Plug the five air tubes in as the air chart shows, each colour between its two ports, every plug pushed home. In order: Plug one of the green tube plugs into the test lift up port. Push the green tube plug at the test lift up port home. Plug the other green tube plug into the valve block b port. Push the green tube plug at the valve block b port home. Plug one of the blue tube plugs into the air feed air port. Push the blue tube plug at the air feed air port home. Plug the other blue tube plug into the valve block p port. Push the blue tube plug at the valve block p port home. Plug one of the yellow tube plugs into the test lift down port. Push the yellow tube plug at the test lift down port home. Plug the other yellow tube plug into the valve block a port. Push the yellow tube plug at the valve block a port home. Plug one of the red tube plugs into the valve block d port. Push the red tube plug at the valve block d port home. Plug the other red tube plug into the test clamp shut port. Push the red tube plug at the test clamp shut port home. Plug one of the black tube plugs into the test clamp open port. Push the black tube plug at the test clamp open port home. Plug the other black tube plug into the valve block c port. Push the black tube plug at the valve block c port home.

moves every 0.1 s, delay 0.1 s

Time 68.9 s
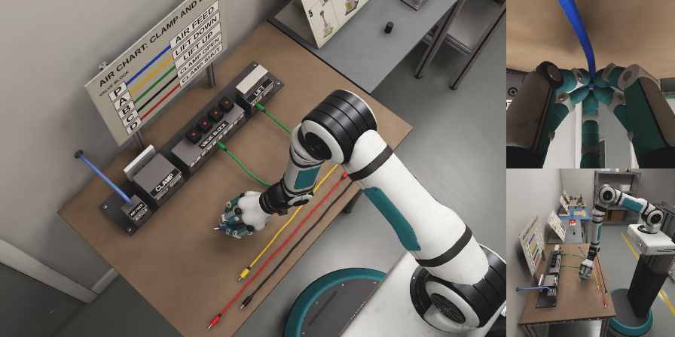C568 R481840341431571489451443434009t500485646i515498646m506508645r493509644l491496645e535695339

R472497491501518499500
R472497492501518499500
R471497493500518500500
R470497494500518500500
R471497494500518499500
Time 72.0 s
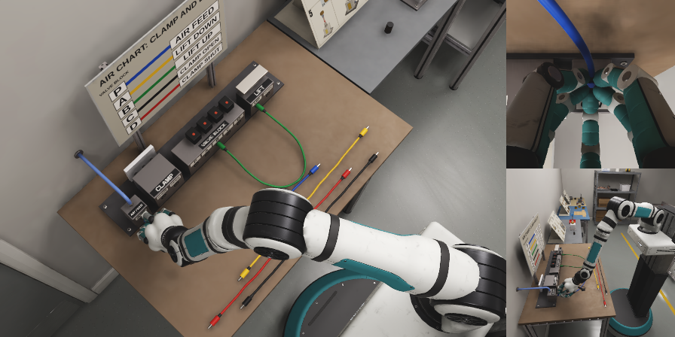C568 R433840342451575545416446497009t500485646i515498646m506508644r493509645l491496645e512703303

Rt500505497i491501496m497497498r503496498
R499498502
hold
hold
hold
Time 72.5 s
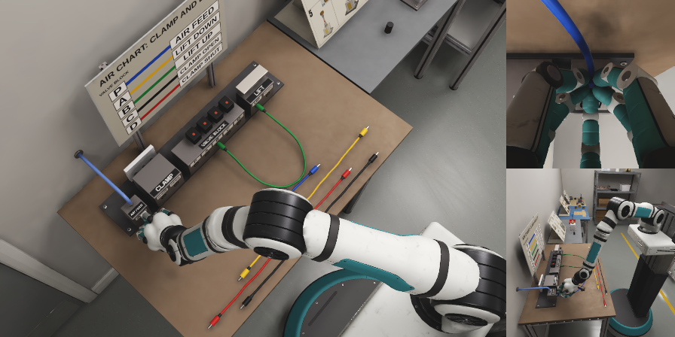C568 R433840343451575545416446497008t500485646i515497646m506508644r494509645l492496645e512704303

R498498503
R497497504
R498498504
R498497504t500505498i492501496
R499497503t500502499i495500497m500501500r500499499l499501499
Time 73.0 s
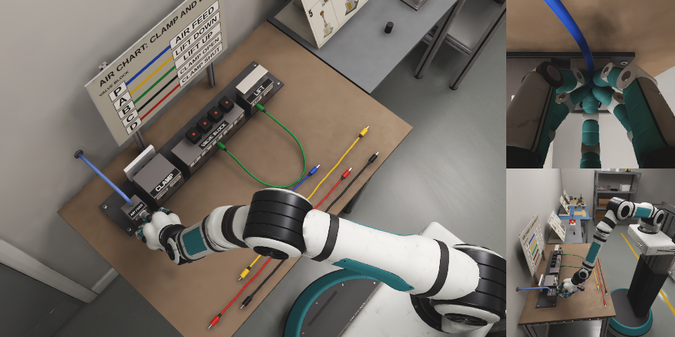C568 R432840343451575544416446497008t500485646i515497647m506508644r494509645l492496645e512704303

R500497502t500497500i502498499m504506501r496505501l492499501
R501497501t500493500i506497500m506510502r494509501l487497502
R501498500t500493500i506497500m506509502r494508501
R502501499t500494500i506497500r496506501
R502504498t500500501i500499501m501501501r499501501l499500501
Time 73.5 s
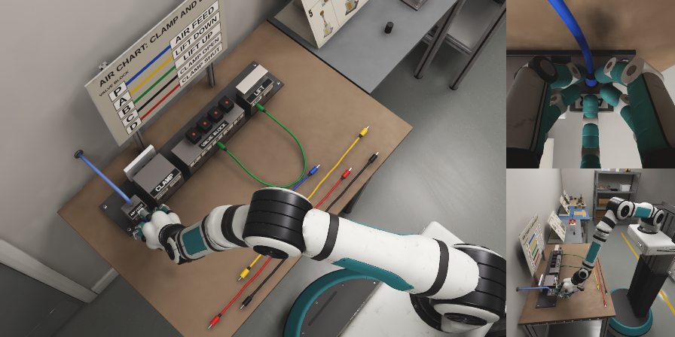C568 R432840343451574545416446497025t500478646i520494646m512516646r488516646l481494646e512704303

R502503498t500502500
R502502499t500503500i497501500m499499500
hold
hold
Rt500501500i498501500m499498500r501499500l502501500
Rt500504500i495502500m497496500r503496500l506502500
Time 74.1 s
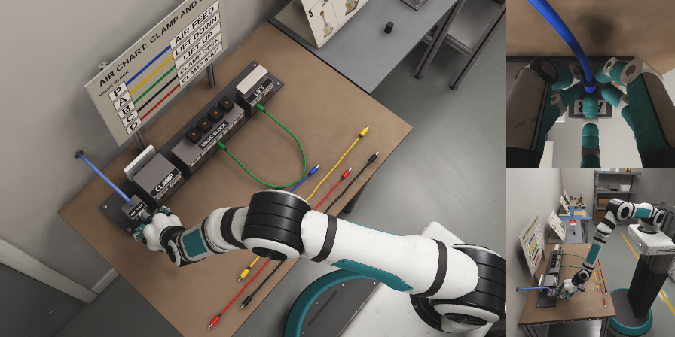C568 R432841343450574545416446497024t500480646i519494646m512516647r488516647l481494647e511705303

Rm497496500
Rt500503500i495502500m497496500r503496500l505502499
Rt500502499i497501498m498497498r502497498l504501498
Rt500506497i492502496m495493496r505493496l508503496
Rt500510495i487504492m493490493r508490493l512504493
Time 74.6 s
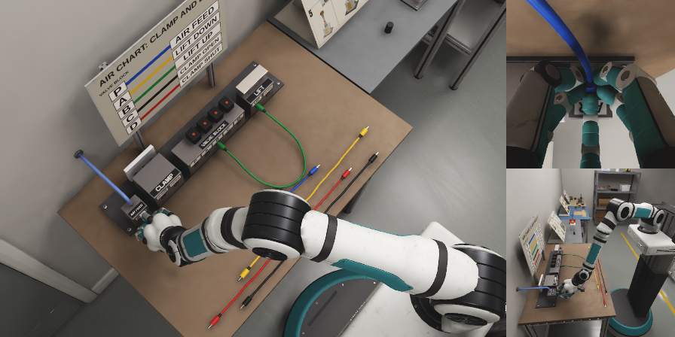C568 R432841343450574545416446497014t500483646i515496646m508510645r491512646l488496646e512705303

Rm493491494r508490493l512504493
Rt500510495i486504492r508490493l512503493
R501499501t500510495i485504491m494491494r508488492l512504492
R500499502t500511494i483504490m493490492r509487491l514504491
R498498503t500512493i482504489r509487490
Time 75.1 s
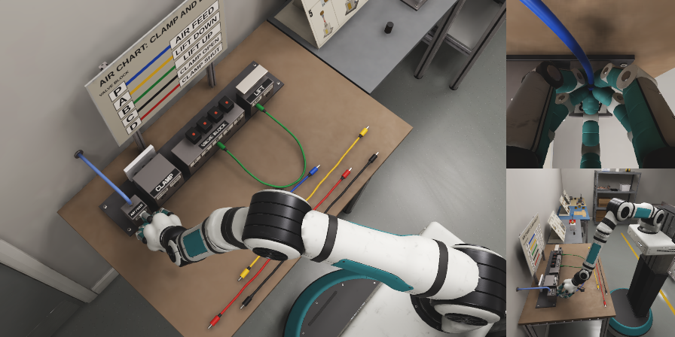C568 R432841343450574545416446497009t500485646i514497646m506508644r493510645l491497645e512705303

R496498505m492490492
R495498506
R494498507l513505491
R493498508
hold
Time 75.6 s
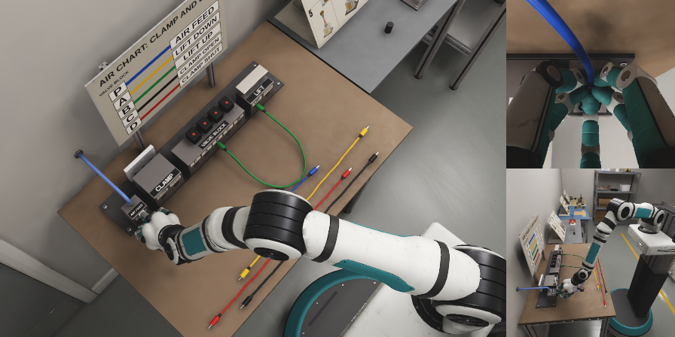C568 R431841343451575545416446497007t500485646i514496646m506506643r494508644l492496644e512705303

R494499507
hold
R496499505
hold
hold
R498499503
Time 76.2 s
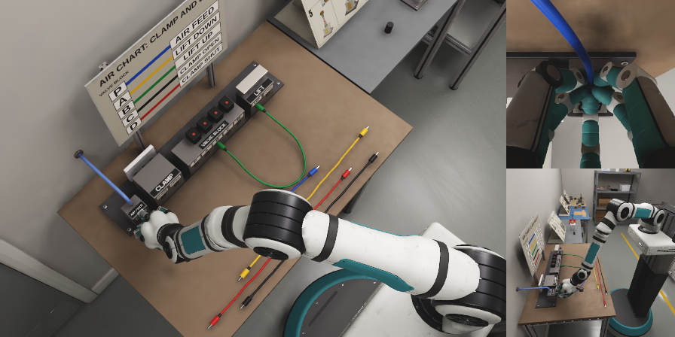C568 R430841344451575545416446497007t500485646i514496646m506506643r494508643l492496644e512706304

R500499501
R502499500
R503499499r508490493
Rt500509495i486503492m494494495r505493495l509504494
Rt500502498i495500497m500502500r499500500l499501499
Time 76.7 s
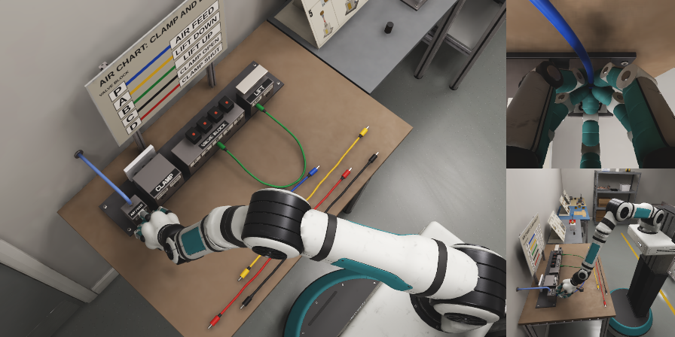C568 R431841344450574545416446497007t500485646i514497646m506507643r494509644l492496644e511706303

Rt500497500i503498500m504508503r496506502l491498502
R503498499t500496501i504497501m505509504r495507503l490498503
Rt500496501m506509503l490497503
Ri503498500m503504501l495499501
R502498500t500495500i505498500m503504500r497504500l495498500
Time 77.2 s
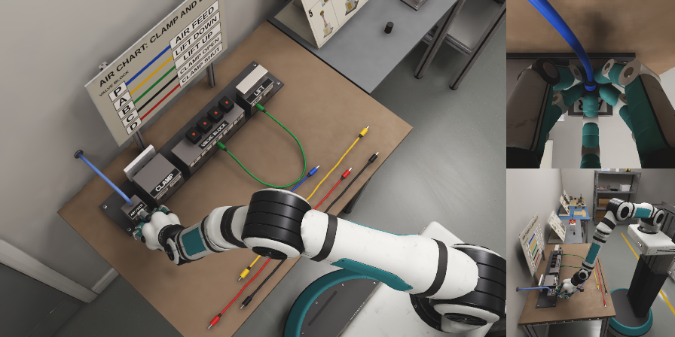C568 R431841343450574545416446497022t500481647i518494647m511516647r489515646l482494647e512705303

R503497499t500499500i502500500m500501500r499502500l499500500
R505494497t500496500i504499500m502503500r497504500l496499500
R507490495t500495500i505498500m503504500r496505500l495498500
R508482494
R510475492
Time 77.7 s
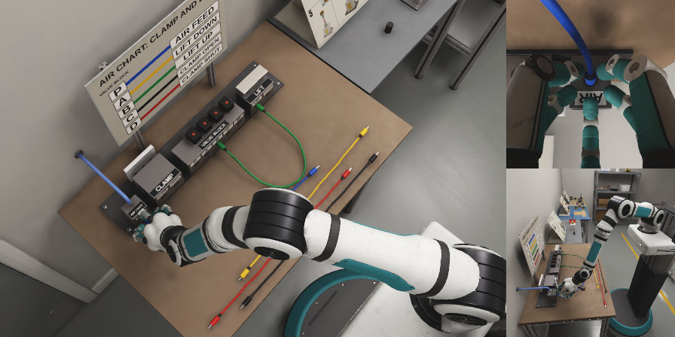C568 R433838342450574545416446497033t500475647i523492646m514520646r486520646l477492646e512702302

R512464490
R514459489i501500500m501501500
R510471494
hold
R501499501
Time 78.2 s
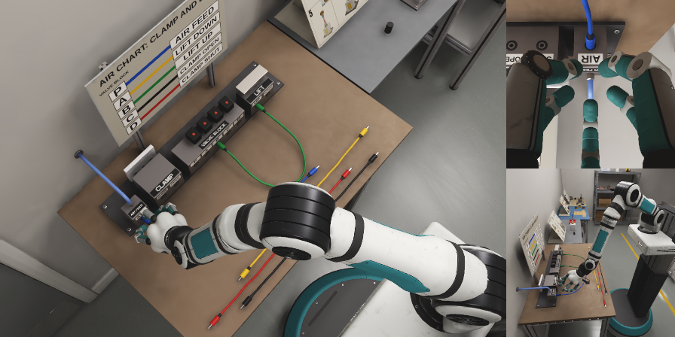C568 R438822337450574545416446497038t500473647i526491647m516522647r484522646l475491646e518686299

hold
R502499500
R508499502500503500500
R515499505500507500500
R521498508500511500500
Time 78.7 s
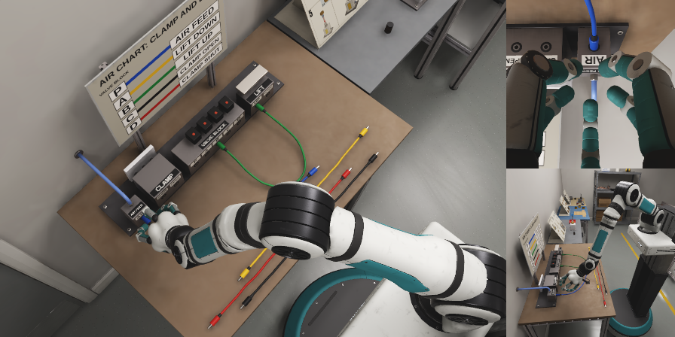C568 R441822339453574547416446501038t500473647i526491647m516522647r484522646l475491646e518686299

R527499510499514500500
R531500512500516500500
R535500514500517500500
R537500515500518500500
R537500515500518500500
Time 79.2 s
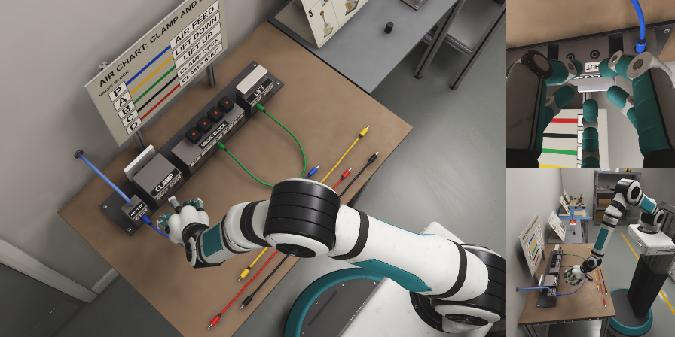C568 R458822346469575558420446526038t500473647i526492647m516522647r484522646l475491646e520683300

R537501515501518499500
R537501515501518499500
R538502516501518500500
R538501516501518500500
R538502516501518500500
